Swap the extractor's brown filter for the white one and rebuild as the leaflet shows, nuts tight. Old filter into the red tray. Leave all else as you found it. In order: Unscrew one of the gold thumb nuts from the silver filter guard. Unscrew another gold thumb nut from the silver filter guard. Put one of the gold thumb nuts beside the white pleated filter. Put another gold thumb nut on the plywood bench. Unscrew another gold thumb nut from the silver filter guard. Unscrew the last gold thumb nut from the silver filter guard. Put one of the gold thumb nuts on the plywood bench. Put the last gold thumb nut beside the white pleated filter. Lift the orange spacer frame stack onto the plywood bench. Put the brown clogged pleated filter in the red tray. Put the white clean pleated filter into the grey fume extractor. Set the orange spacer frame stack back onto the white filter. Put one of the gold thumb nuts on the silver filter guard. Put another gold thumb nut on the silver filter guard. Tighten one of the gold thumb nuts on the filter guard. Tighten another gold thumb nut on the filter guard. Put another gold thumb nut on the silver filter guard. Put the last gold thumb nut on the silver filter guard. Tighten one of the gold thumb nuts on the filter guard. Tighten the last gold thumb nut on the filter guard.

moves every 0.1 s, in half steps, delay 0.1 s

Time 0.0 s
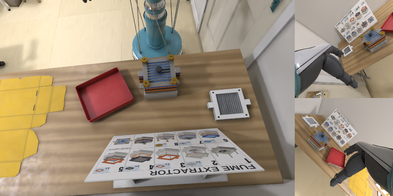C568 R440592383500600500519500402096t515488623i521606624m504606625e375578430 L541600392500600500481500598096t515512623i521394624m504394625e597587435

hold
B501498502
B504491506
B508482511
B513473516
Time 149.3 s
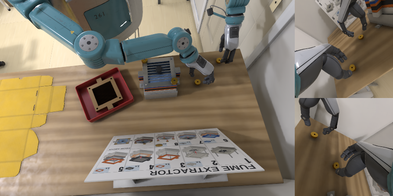C568 R539664333499600500588500453040t515519625i524574625m506575625e446609331 L567664359500600500493500600041t515481624i523425626m506425625e559614455

R502536499 L497536499498500501500
R502540499501500497500 L497540499
R500534500 L498536501e499504498
R498524501 L498526501
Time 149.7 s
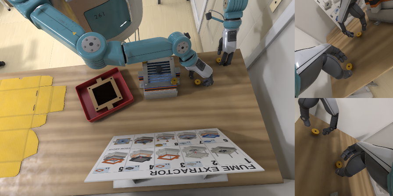C568 R539670333500600500588500453040t515519625i524574625m506575625e446612332 L567670359500600499493501600041t515481624i523425626m506425625e559616455

R500514500 L500516500
hold
hold
hold
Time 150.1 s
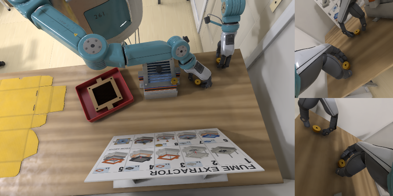C568 R539674333501600500588500453040t515519625i524574625m506575625e446614332 L567674359500600499493501600041t515481624i523425626m506425625e559617454

Rt500503500i500499500m500498500 Lt500499500i500503499m500502500
Rt500505500i500496500m500495500 Lt500496500i500506499m500505500
Rt500505500 Li500505500
Rt500505500i500496500m500495500 Lt500496500i500503500m500505500
Rt500505500i500496500m500495500 Lt500497500i500504500m500505500
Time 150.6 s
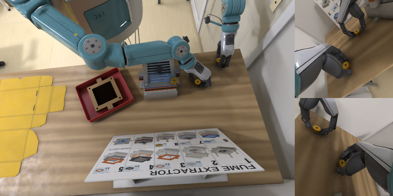C568 R539674333501600500588500453032t515524625i524571625m506570625e446614332 L567674359500600499493501600032t515477624i523430625m506430625e559617454

Rt500505500m500495500 Lt500497500i500504500m500505500
Rt500505500i500496500m500495500 Lt500497500i500504500m500505500
Rt500505500i500496500m500495500 Lt500497500i500504500m500505500
Rt500500499m501500500 Lt500496500i500504500m500505500
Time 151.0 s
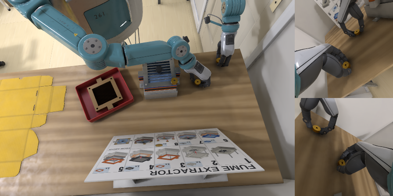C568 R539674333501600500588500453021t515529625i524566625m506565626e446614332 L567674359500600499493501600024t516474624i523435625m506436625e559617454

R500502500t500499499i500496500 Lt500496500i500504500m500505500
Ri500496500 Lt500501500i500502500m500499500
Ri500496500 Lt500494498i500502499m500502498
Rt500503500i500501500m499498500 Lt501486496i499504498m500506497
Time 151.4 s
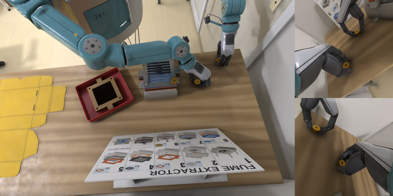C568 R539674333501600500588500453021t515528624i524562625m507565625e446614332 L567674359500600499493501600021t515474624i524438625m506438626e559617454

Rt501509498i499499499m499496498 Lt501481494i499507497m499509496
R500498500t501509498 L500498500t501483495i499508498
R500482500t501509498i499496499m500495498 L500484500
R497462499t501510498i500495499 L497464499m500508497
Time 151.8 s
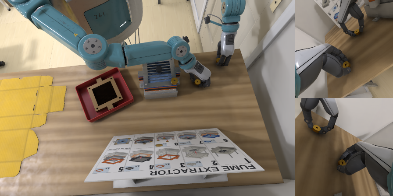C568 R539674333500600500588500453018t515530624i523563625m506564625e446614332 L567674359500600499493501600017t515471623i524438625m506440625e559617455

R494436499t501511497m500494498 L484444498i499509497
R488414496t500512497i499494498m500493498e492462477 L470430494500498500500
R478402495i499493498e479456468 L456426491
R466402491e473454463 L444426487501498502500
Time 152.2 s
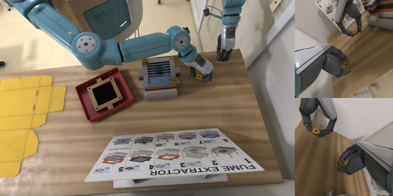C568 R537659332501600500588500453017t515531624i524562625m506564625e444608329 L563662358500600499492501600017t515471624i524438625m506440625e559614455

R452408488t501515496i499493498m499492497 L431432485501496502500
R438416485501502502500t502517495m499491497 L424440485
R424430482i498493498 L419446486500496500500
R415442479 L417452482500496500500
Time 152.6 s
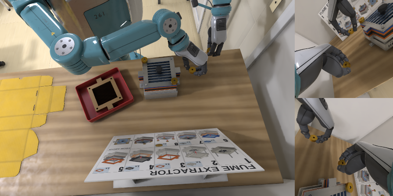C568 R527641330501600500588499452017t515531624i524561625m506564625e436599320 L548648356500600500489500599017t515471624i524438625m506440625e560611451

R407458477m500491496 L414458482500496500500
R401470476 L411462481502496499500
R398486476 L410468482
R397498474 L410474482501496502500e491492427
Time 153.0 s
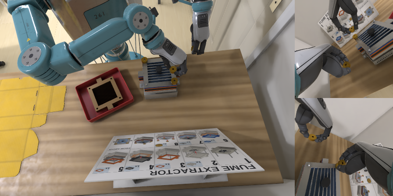C568 R507632325501600500588499452017t516531624i523562625m506563625e420594309 L530640352500600500486500599017t515471624i524438625m506440625e561610440

R401512476 L414484485501496502500e487492429
R409524478499502503500 L423494484500496500500
R435534485 L442508488
R463536491t500517495 L462518493
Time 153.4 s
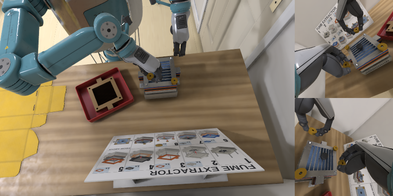C568 R488635320500600499587499451017t516531624i523562625m506563625e401596303 L513637348500600500484500599017t515471624i524438625m506440625e558609425

R484532498 L482520498
R494522499 L493518500
R497512499 L500512500
R500504500 Lt503484495i498508497m500507497
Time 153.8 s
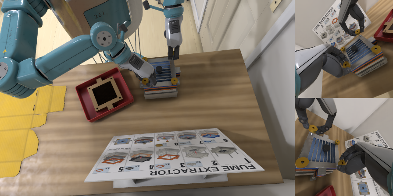C568 R484641319500600500587500451017t515531624i523562625m506563625e396599302 L510641348500600500484500599017t515471624i524438625m506440625e556612421

hold
hold
hold
R502502499 L500502500
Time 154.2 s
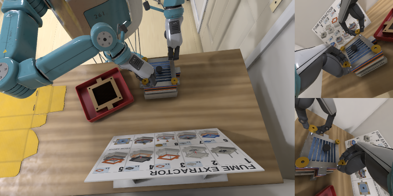C568 R484641319500600500587500451017t515531624i523562625m506563625e396599302 L510641348500600500484500599017t517471624i524438625m507440625e556612422

R503506501 L500506500
R503508501 L498508501
R501508502 L500508500
R500508500 L500508500
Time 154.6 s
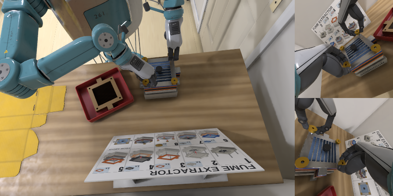C568 R485642319500600500587500451017t515531624i523562625m506563625e396600302 L510642348500600500484500599017t517471624i524438625m507440625e556613422

R500510500 L500510500t500484495
R500510500 L500510500
R500510500 L500512500
R500498500 L500500500
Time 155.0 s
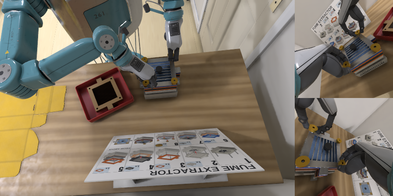C568 R485644320500600500587500451017t515531624i523562625m506563625e396601302 L510643348500600500484500599017t516471624i524438625m507440624e556614422

hold
hold
hold
hold
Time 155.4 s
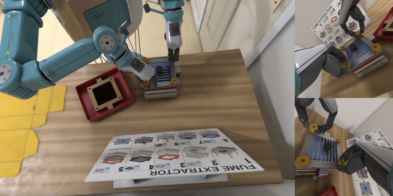C568 R485644319500600500587500451017t515531624i523562625m506564625e396601302 L510643347500600500484500599017t516471624i524438625m507440625e556614422

hold
hold
R500506500 L498504501
R500510500 L498508501
L498510501
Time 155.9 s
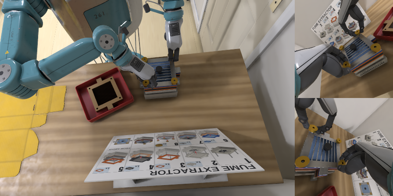C568 R485644319500600500587500451017t515531624i523562625m506564625e396601302 L510643347500600500484500599017t516471624i524438625m507440625e556614422

R500500500 L500500500500500500500
hold
hold
hold
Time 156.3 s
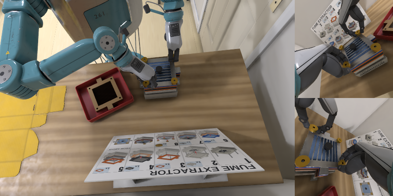C568 R485645319500600500587500451017t515531624i523561625m506564625e396601302 L510644347500600500484500599017t515471623i524438625m507439625e556614422

hold
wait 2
L499500503
L499502503
L498506501t503484495i498509497
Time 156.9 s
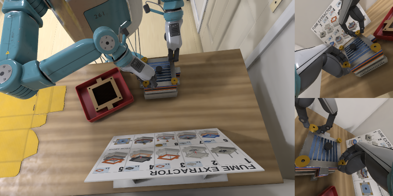C568 R485645319500600500587500451017t515531624i523561625m506564625e396601302 L510644347500600500484500599017t515471623i524438625m507439625e556614422

L498508501
hold
hold
hold
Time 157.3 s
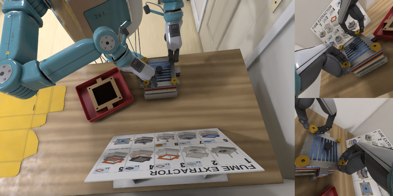C568 R485645319500600500587500451017t515531624i523561625m506564625e396601302 L510645347500600500483500599017t516471623i523438625m507440625e556614422

Rt500511496i500495498m500494498 Lt501490497i499506498m500505498
Rt500503500i500499500m500499500 Lt500498500i500501500m500501500
Rt500499500i500501500m500501500 Lt500501500i500499500m500499500
Rt500499500i499502500m500501500 Lt500501500i500499500m500499500
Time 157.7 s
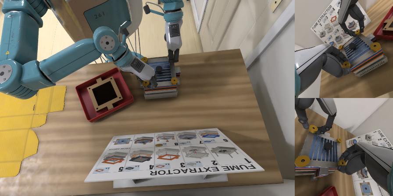C568 R485645319500600500587500451018t514530625i524562625m506564626e396601302 L510645347500600500483500599019t515472624i523437625m507438625e556614422

Rt500499500i500502500m500502500 Lt500502500i500498500m500498500
Rt500498500i500503500m500502500 Lt501502500i500498500
Rt501493500i500506500m500506500 Lt500505500i500495500m500493499
Rt501494500i500506500m500505500 Lt500503500m500492499
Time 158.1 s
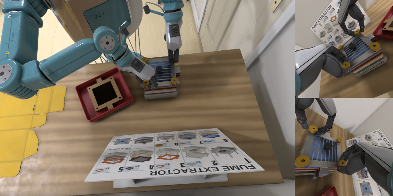C568 R485645319500600500587500451023t514527625i523565625m506567626e396601302 L510645348500600500484500599024t516474624i523434625m507435625e556614422

Rm500503500
Rt500499500 Li501498500m500498500
R496500501 L501500504t500501501m500500501
R480500506 L496500519
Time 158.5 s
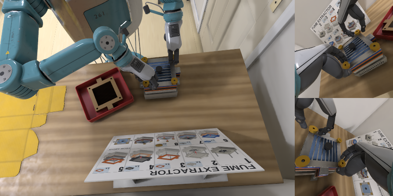C568 R485645320500600500587500451033t515522625i523570625m506571626e396601302 L509645348500600500484500599033t515476624i524430625m507428625e556614422

R464500504 L484498530
R457498482 L461498521
R473500465 L452500500503500501500i499503500m500505499
R519502464i499490499 L480502463m500510498
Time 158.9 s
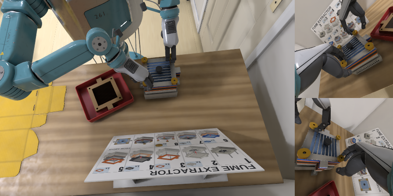C568 R479645317500600500587500451038t515522625i524579626m506572626e390601302 L505645351500600499483501599038t515477625i524428625m506420627e556615422

R563500480i500490499 L525500439m500510498
R564502506i500498500 L547502455m500502499
R539500527i500501500 L546500487m500499500
R528498539t504504499 L546500501t496497499
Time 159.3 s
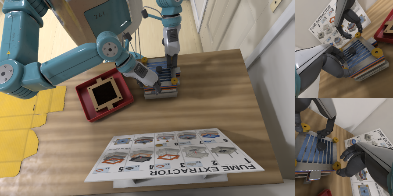C568 R487645315499600500587501451037t509518625i524569625m506571626e397601302 L508645343499600501484499599036t521481625i524429626m506431625e554615417

R524500544t508507500 L550502511t492495499
R488500548t510511499 L536502544t489490498
R447502537t505508499 L502500565t493488498e518492557
R439498502t500501500 L464498547t499497500e505494516
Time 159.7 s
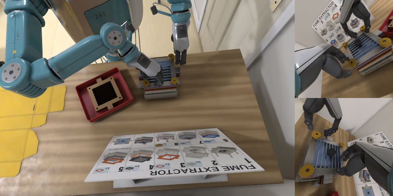C568 R488645324499600500587500451032t517524624i524571625m506571626e401602303 L516645349500600501483499599033t513477624i524429626m506429625e557615425

R455500465 L444498513t502501501
R458504444m499493498 L428502496i501506499
R468502447t499499500m499490497 L433502489t502501500i501512498
R517500460i498492499 L470502462i500510499m501507499
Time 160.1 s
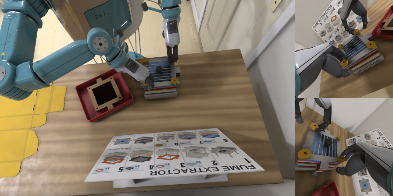C568 R479645317500600500587500452037t516523624i525579626m506572626e391602302 L506644351500600500482500598039t514477625i524426626m505420627e556614423

R563500480i498491499m500499500 L520502439i500502500m501509498
R565500505i500498500m500501501 L547502455i500499500m500503499
R539500527 L546500487i500498500m500501500
R528498539t504504500m500501500 L548498500m500499500
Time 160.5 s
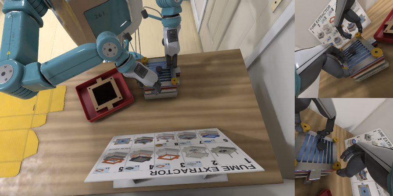C568 R487645315499600500587501451037t510518624i524570625m506570625e396602302 L508645343500600501484499599035t521480625i524431625m507430625e554615417

R524500544t508507500i500501500 L550500511t492495499
R487500546t508511500 L536500544t489490499m500499500
R447502537 L500502567t492488498
R439498502t500501500 L463500546t499497500e505496516
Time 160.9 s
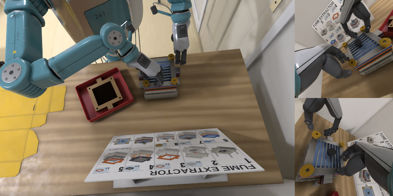C568 R488645324499600500587500451032t516524624i524571625m506571625e401602303 L516645349500600500483500599033t513477624i524430625m507429625e557614425

R455498465t499498500 L443498511t502501500
R458502444t498498500m499494499 L428502496
R468502447m498490498 L434502490t502502500i501512499
R517502460i498492499 L472502461i500509499m501508499
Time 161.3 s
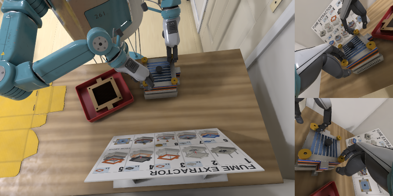C568 R479645317500600500587500452038t515523624i525579626m507573626e391602302 L506645351500600500482500598038t514477624i524427625m506420626e556614423

R563500480i498490499m500499500 L522500438i500502500m500510499
R565502505i500497500 L547502455i500498500m500503499
R539500527i501500500 L545500488m500499500
R528498539t504504500i500501500m500501500 L546500501t496497500
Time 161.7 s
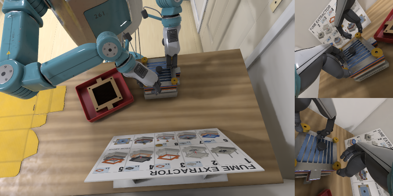C568 R487645315499600500587501451036t509519624i524569625m506570625e396602302 L508645343500600501484499599036t521481624i524430625m506431625e554615417

R523500542t508506500i500501500 L550502511
R487500546t510510499 L537502543t490490499
R449502538t505509499 L502500565t493488499
R440498503t500502500 L461498547t499497500
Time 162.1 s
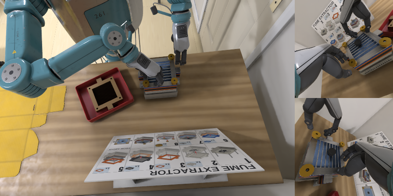C568 R488645324499600500587500451032t517523624i524570625m506571625e401602303 L516645349500600500483499599034t514477624i524429625m506429625e557614426

R455500465t498499500 L443498511t502501500e492500465
R460502442m499494499 L428502496i500507499
R468502447m499490498 L436502489i500512499
R516500459t499499500i498492499 L472502461i499509499m501508499
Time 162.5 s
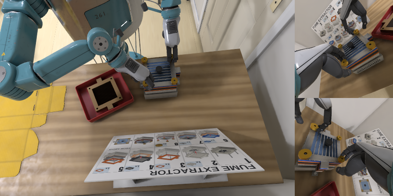C568 R479645318500600500587500452037t516524624i526579626m506573626e391602302 L506645351500600500482500598038t514477624i524427625m505420627e556614423

R562500479i498491499m500499500 L520502439i500502500m501510498
R565502505i499497499 L545502456i500499500m500503499
R539502527i500501500m500501500 L546500487m500500499
R528498539t504504500i500501500m500501500 L548498500i500498500m500499500
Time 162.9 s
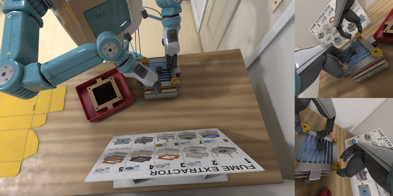C568 R488645315499600500587501451036t509519624i523569625m506570625e396602302 L508645343500600501484499599035t520480625i524431625m506430625e554615417

R524500544t509506500 L550500511t493495499
R488500548t510511500 L536500544t491490499
R447502537 L502500565t494489498
R439498502t500502500 L463500546t499497500e504496514
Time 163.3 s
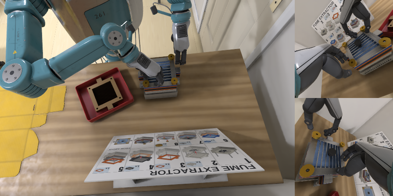C568 R488645324499600500587500451032t517523624i523570625m506571625e401602303 L516645349500600500483500599033t514477624i524429625m507430625e557614425

R455498465t498499500 L443500511t502501500
R458502444t498498500 L428502496i501507500
R468502447m498490498 L436502489i501512499
R516502459 L470502462i500510499
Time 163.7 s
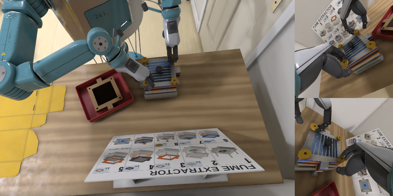C568 R479645318500600500587500452037t516523624i525579626m507573626e391602302 L506645351500600500482500598039t515477624i524426626m506420627e556614423

R563502480i499491499m500499500 L520502439i500502500m500509499
R565502505i500498500 L547502455i500499500m500502499
R539500527 L546500487i500498500m500501500
R528498539t504504500m500501500 L546498501m500499500
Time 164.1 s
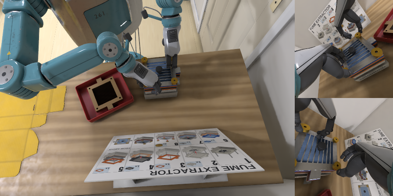C568 R487645315499600500587501451037t510518624i524570625m506570625e396602302 L508645343499600501484499599036t521481624i524431625m506430625e554615417

R524500544t508507500i500501500 L550502511t492495499
R487500546t509511500 L536502544t490490499
R447500537t504508499 L501500564t493488499
R439498502t500501500 L463498546t499497500
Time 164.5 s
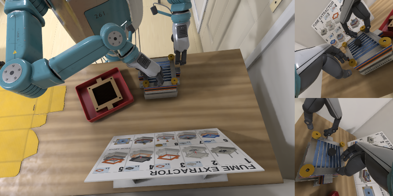C568 R488645324499600500587500451032t517524625i524571625m506571625e401602303 L516645349500600500483500599033t514477624i524430625m506429625e557614426

R455500465 L444498513t502501500e491500468
R458504444t498498500 L427502498e485502443
R468502447m499490498 L434502490i500512499
R517502460i498492499e509492499 L472502461i499509499m501508499
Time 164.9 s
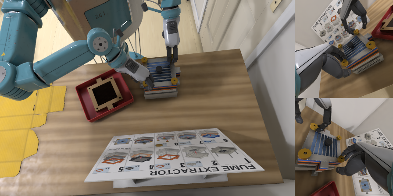C568 R479645317500600500587500451037t516523624i525579626m506573626e391602302 L506645351500600500482500598038t515477624i524427626m505420627e556614423

R563500480i499491499m500499500 L522500438i500502500m500510499
R565500505i500497500 L545502456i500498500m500503499
R539500527i500500501 L545502488m500499500
R528500539i500501500m500501500 L548500500
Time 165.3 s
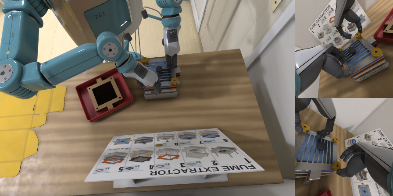C568 R487645315499600500587501451036t509519624i524570625m506570625e396601302 L508645343499600501484499599035t520480624i524430625m506431625e554615417

R524502544t508506500 L551502509t492496500m500499500
R488502548t510511500 L537502543t489491499
R449502538t506509499 L502500565t493488499
R437498503t500502500 L461498547t499497500
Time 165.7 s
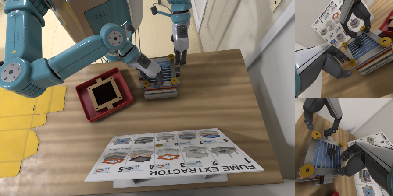C568 R488646324499600500587500451032t517523624i524570625m506571625e401601303 L516645349500600500483499599034t513478624i524429625m506429625e557614425

R454498466t498499500 L443500511t502500500
R459502441t498498500 L428504496t503502500i501507499
R470502446m498490498 L436502489i501512499e481502445
R516502459m499493498 L470502462i499509499m501507499e487496458
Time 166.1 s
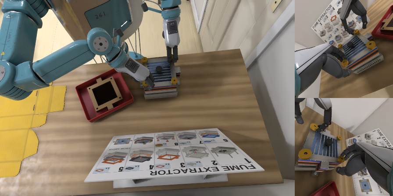C568 R479645317500600500587500452037t516523624i525579626m507573626e391601302 L506645351500600500482500598038t515477624i524427625m505420626e556615423

R560500475i499491499m500499500 L515502438i500501500m501510498
R554502488i500497500 L526502452m500503499
Ri500500501 Li500498500m500500501
R500498500i500501500 Lm500499500
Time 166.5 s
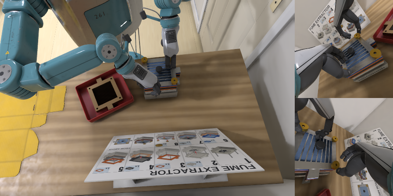C568 R487646313499600500587501451034t514521624i524570625m506570625e395601302 L507645342500600501483499599033t516478624i524430625m506431625e554615416

Lt499499500m500499500
hold
Rt502502500
R503500505t502503500 L506500501
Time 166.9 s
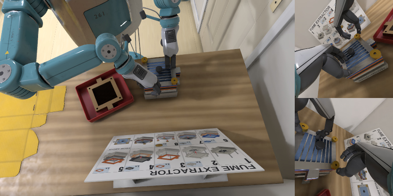C568 R487645313500600500587500451034t514521624i524570625m506570625e396601302 L506645342500600501483499599033t516478624i524430625m506429625e554615416

R512500518 L522502505
R521500532 L538502504498500501500
R529500541t506504500 L550502503t496499500
R523500547t511506500 L551502512t490497500
